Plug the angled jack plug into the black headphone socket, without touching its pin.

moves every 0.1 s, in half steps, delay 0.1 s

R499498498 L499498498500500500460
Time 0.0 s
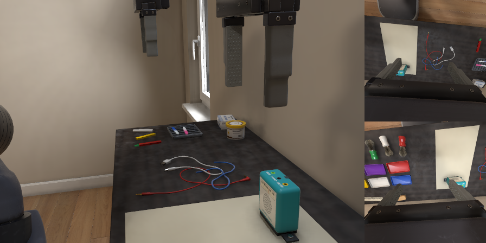C516 R518518340500600500482500598110e470457277 L482511422500600500482500598110e407453398

L508502501500512500460
L525508505500532500460
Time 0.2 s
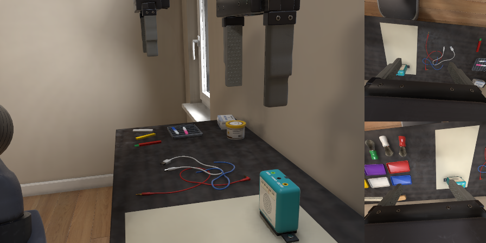C516 R518518340500600500482500598110e470457277 L482511422500600500483500599110e407453398

L545518510500552500460
L561528514500568500460
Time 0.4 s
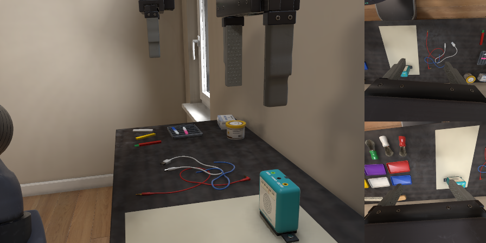C516 R518518340500600500482500598110e470457277 L486513423500600500498500600084e410453399

R497500497 L568536516502576499460
L566542518502580499460
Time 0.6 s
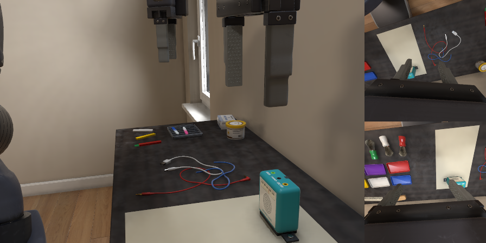C516 R518518340500600500482500598110e470457277 L493516425499600500525500597055e417454401

R497498497 L562546516502580499470
L561550514500580500500
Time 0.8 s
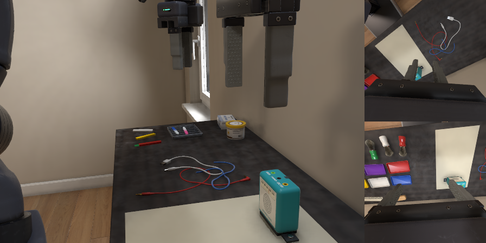C516 R518518340500600500482500598110e470457277 L502523428500600500558500582019e428456404

L558554514499580498500
L556556514500578497500
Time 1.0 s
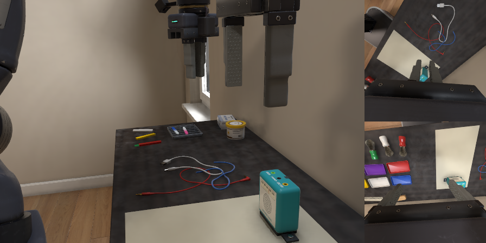C516 R518518340500600500482500598110e470457277 L507527429499600500575501567018e431457405

L550560513502580499500
L546560511502578499500
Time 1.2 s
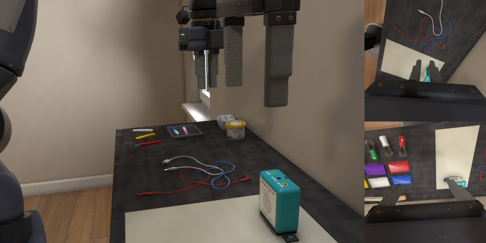C516 R518518340500600500482500598110e470457277 L513533431500600500591500542018e438460408

L545566510502580499500
L542566510502580499500
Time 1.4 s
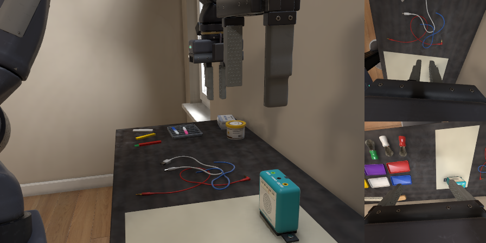C516 R518518340500600500482500598110e470457277 L519542432500600500600500506018e446466412

L538568508499580498500
L532570507499578498500
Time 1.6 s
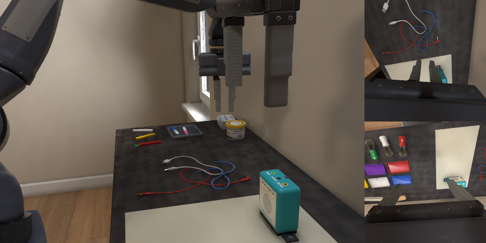C516 R518518340500600500482500598110e470457277 L524550433500600500597500477018e450470415

L528576506502578499500
L525576505502580499500
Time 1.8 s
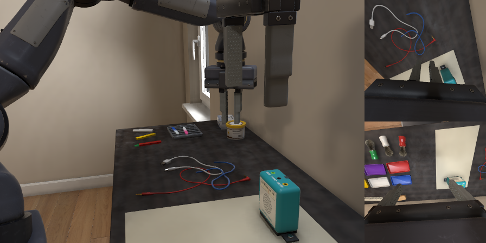C516 R518518340500600500482500598110e470457277 L527559434500600500586500449018e454475418

L521574503500576500500
L517578504500568500500
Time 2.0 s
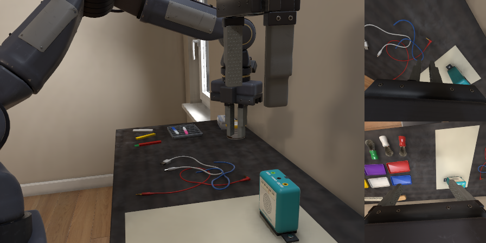C516 R518518340500600500482500598110e470457277 L529567435499600500568500427018e458480420

L511572501500558497500
L506564501500548497500
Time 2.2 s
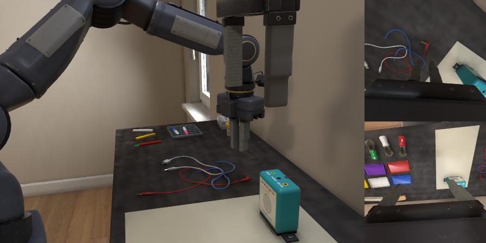C516 R518518340500600500482500598110e470457277 L531573435499600500555500416018e459483422

L502548499500534500500
L500536497500520500500
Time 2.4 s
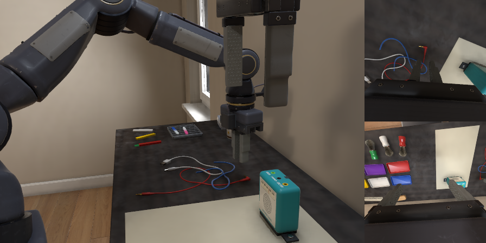C516 R518518340500600500482500598110e470457277 L531581436499600500538500407018e462488424

L500520497502510499500
hold
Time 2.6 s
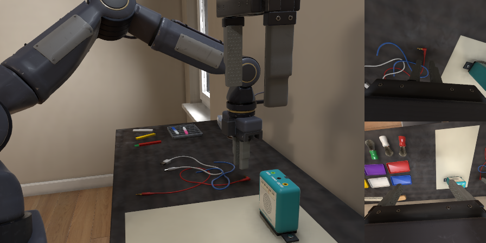C516 R518518340500600500482500598110e470457277 L532584436500600500534500406018e462489425

hold
hold
hold
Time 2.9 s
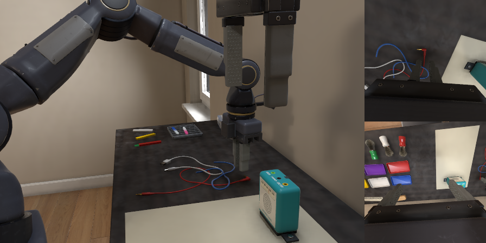C516 R518518340500600500482500598110e470457277 L532584436500600500534500406018e462489425

hold
L497496497
hold
L497496497
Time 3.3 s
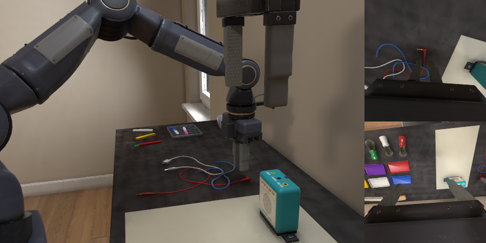C516 R518518340500600500482500598110e470457277 L531584436500600500534500406018e462489425

hold
hold
L505518503
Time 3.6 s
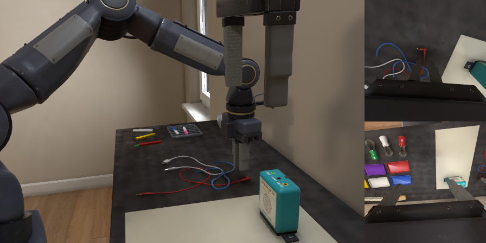C516 R518518340500600500482500598110e470457277 L531584435500600500534500406018e462489425

L512536508500502500500
L509538508
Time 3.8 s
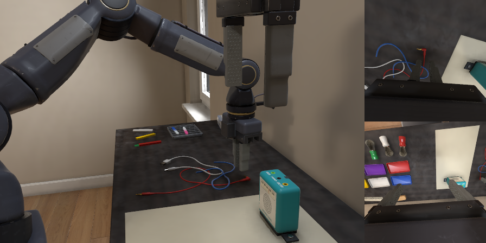C516 R518518340500600500482500598110e470457277 L532586436500600500534500406018e464492425

L503530503
L499520498499500498500
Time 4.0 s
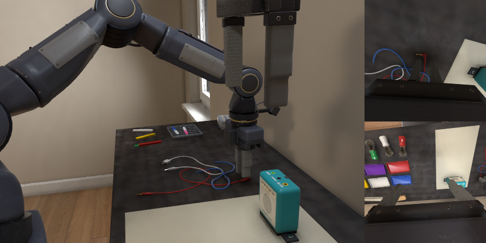C516 R518518340500600500482500598110e470457277 L533590437500600500533500406018e465494426

L499512498
hold
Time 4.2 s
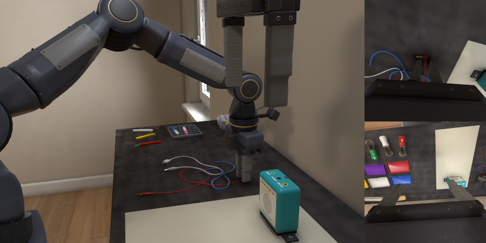C516 R518518340500600500482500598110e470457277 L533593437500600499533499406018e465495426

hold
hold
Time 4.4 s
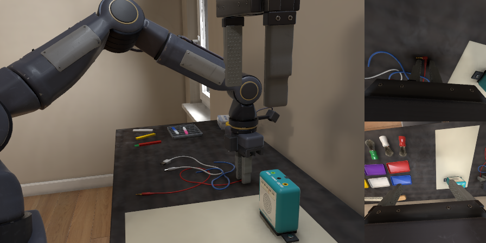C516 R518518340500600500482500598110e470457277 L533593437500600499533499406018e466496426

L497500497
L497504497500502500500
hold
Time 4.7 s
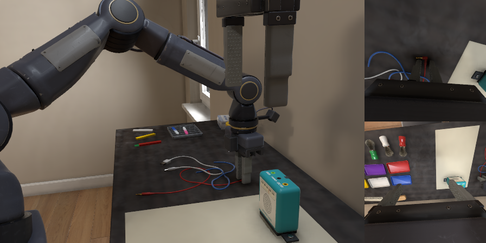C516 R518518340500600500482500598110e470457277 L533593437500600499533499406018e466496426

hold
hold
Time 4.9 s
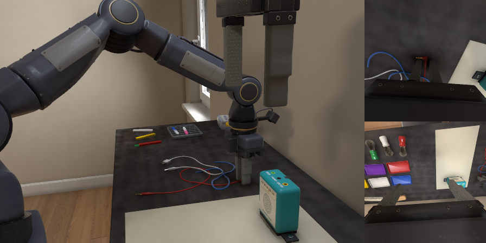C516 R518518340500600500482500598110e470457277 L533594437500600499532499405018e466496426

L497498497500500500482
hold
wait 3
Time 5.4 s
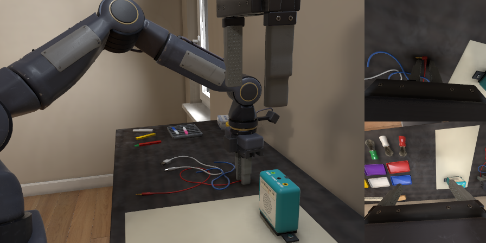C516 R518518340500600500482500598110e470457277 L533594437500600499532499405016e466496426

hold
hold
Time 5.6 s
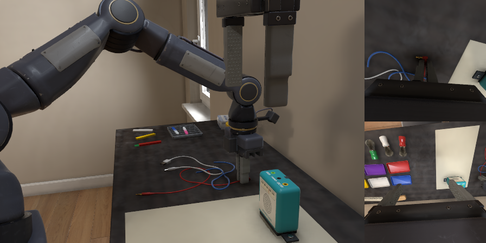C516 R518518340500600500482500598110e470457277 L533594437500600499532499405005e466496426

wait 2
L500488497497498497500
L501476494494496492500
L501464489486492486500
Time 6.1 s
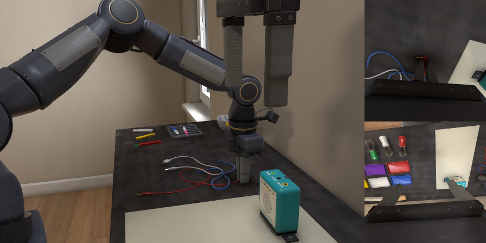C516 R518518340500600500482500598110e470457277 L533592437502600498533497406005e464494427

L503456479478488479500
L505452468472486476500e446490535
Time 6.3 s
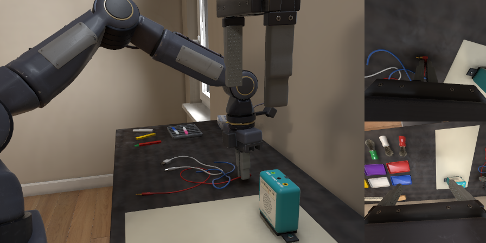C516 R518518340500600500482500598110e470457277 L533590436506600494535492407005e462493428

L507450458472486476500e442496537
L507450455472486476500e443500534
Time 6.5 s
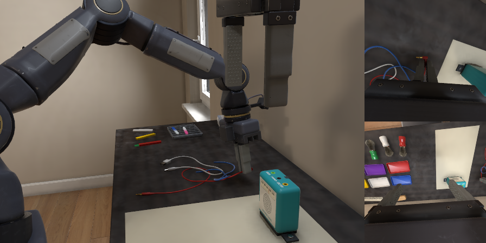C516 R518518340500600500482500598110e470457277 L534583432517597483539477411005e453491433

L509452451472486476500e443508534
L509454451474486475500e442518537
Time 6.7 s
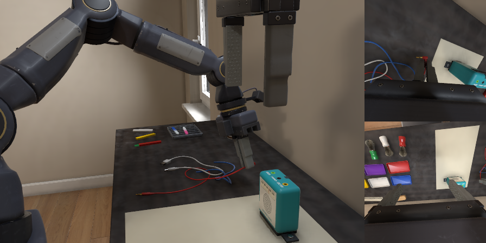C516 R518518340500600500482500598110e470457277 L535579428524594476541468415005e450491435

L506454451472486476500e444522536
L506456451472486476500e447522530
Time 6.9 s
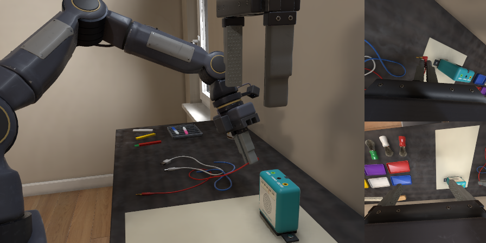C516 R518518340500600500482500598110e470457277 L536575423534589469542456421005e443492439

L506456451472486476500e452526529
L508456450471486475500e453532528
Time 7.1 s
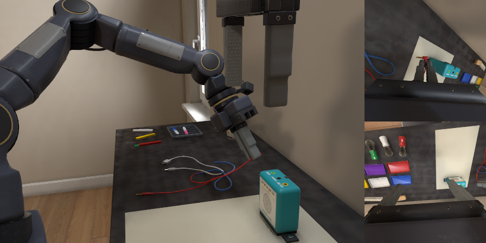C516 R518518340500600500482500598110e470457277 L537570418544582462541445428005e438494442

L506458451473486473500e456538528
L505460449474486475500e462538523
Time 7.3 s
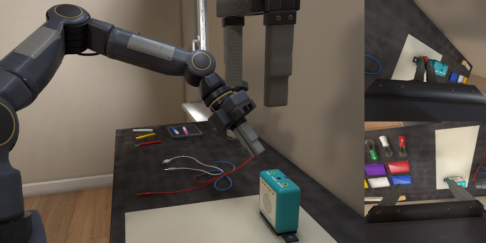C516 R518518340500600500482500598110e470457277 L538565413553573457540434436005e433497445

L505460447472486476500e470536520
L505466447472486476500e475548520
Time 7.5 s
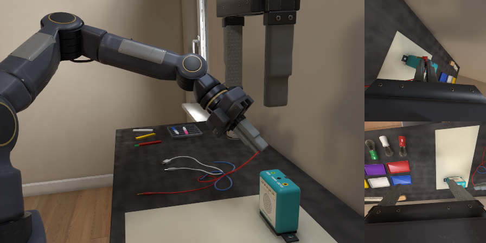C516 R518518340500600500482500598110e470457277 L539561407562563453536424445005e428501447

L505468447474486475500e481554521
L507476445474486475500
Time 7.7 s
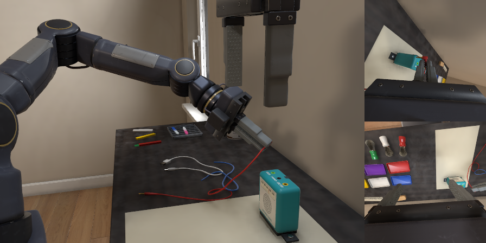C516 R518518340500600500482500598110e470457277 L539557400571550451530415458005e424508450

L505482444472486476500
L505498449472486476500
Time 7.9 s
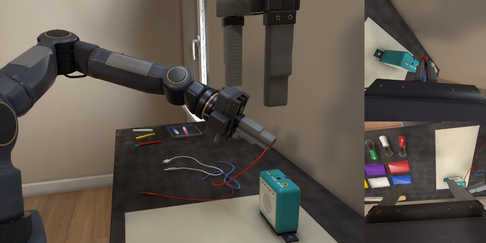C516 R518518340500600500482500598110e470457277 L540555396577541450526410466005e424511451

L503508456474486475500
L500518469474486475500
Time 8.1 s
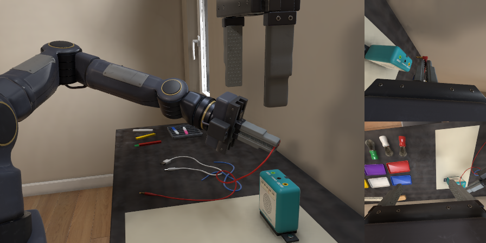C516 R518518340500600500482500598110e470457277 L541554391582529451519405476005e424519453

L498524481474486475500e490636500
L498522491478488479500e487624490
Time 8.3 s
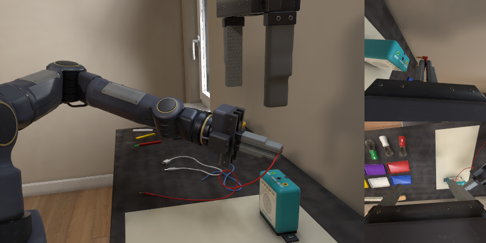C516 R518518340500600500482500598110e470457277 L541557387588513454509401489005e423539454

L498518494483490486500
L497510497491494492500
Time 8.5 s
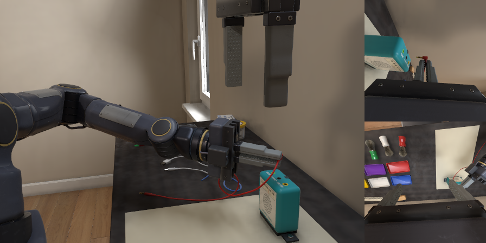C516 R518518340500600500482500598110e470457277 L541559386590505457503400496005e423545453

hold
hold
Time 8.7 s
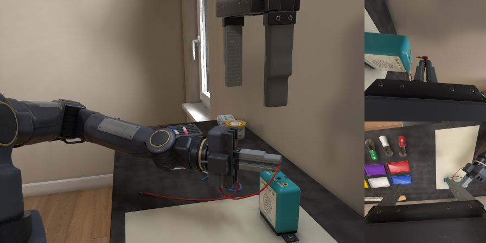C516 R518518340500600500482500598110e470457277 L541560386591500459500400500005e421553452

hold
hold
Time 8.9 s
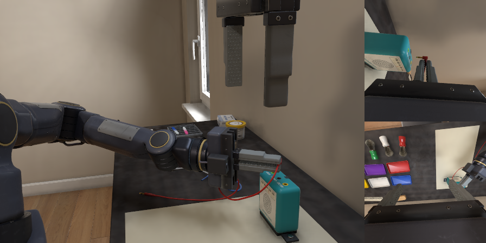C516 R518518340500600500482500598110e470457277 L541560386591500459500400500005e421553452

L499500498
hold
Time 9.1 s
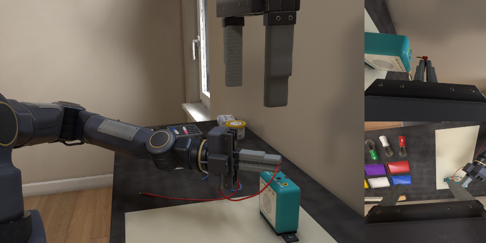C516 R518518340500600500482500598110e470457277 L541560386591500459500400500005e421553452

L499500498
hold
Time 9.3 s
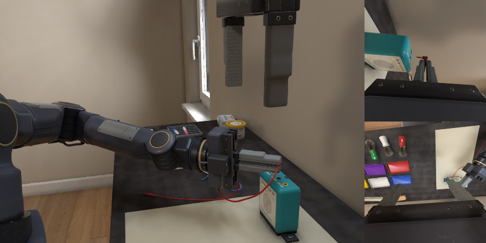C516 R518518340500600500482500598110e470457277 L541560386591500459500400500005e421553451

hold
hold
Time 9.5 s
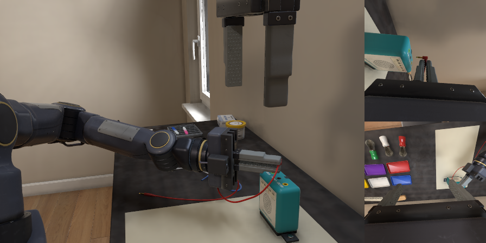C516 R518518340500600500482500598110e470457277 L541561386591500459500400500005e421553451

hold
hold
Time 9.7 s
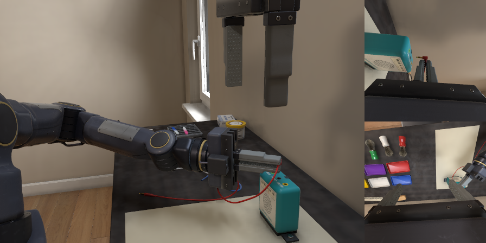C516 R518518340500600500482500598110e470457277 L541561386591500459500400500005e421553451

hold
hold
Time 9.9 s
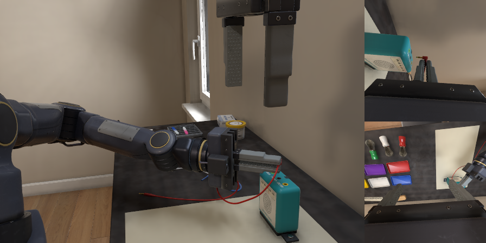C516 R518518340500600500482500598110e470457277 L541561386591500459500400500005e421553451

hold
hold
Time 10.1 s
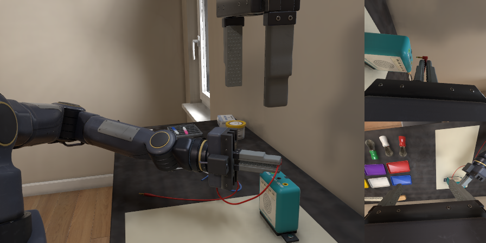C516 R518518340500600500482500598110e470457277 L541561386591500459500400500005e421553451

hold
hold
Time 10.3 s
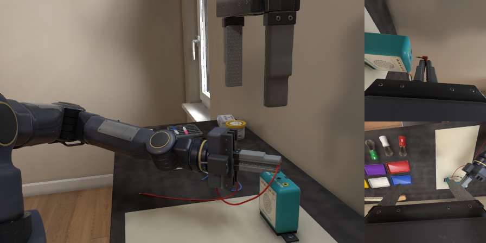C516 R518518340500600500482500598110e470457277 L541561386591500459500400500005e421553451

hold
hold
